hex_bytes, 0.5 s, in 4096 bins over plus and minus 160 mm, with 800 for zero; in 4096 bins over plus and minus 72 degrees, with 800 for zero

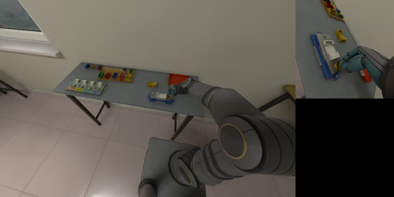R 155 519 410, -1 100 0, -29 0 96, 0, tips 16 38 103, 19 45 104, 5 46 102. Base. Camera 576, 0 81 59, 100 0 0

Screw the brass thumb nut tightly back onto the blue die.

7FE7FF8028087F9922FFF7FD7F680C800800800800800800800800800
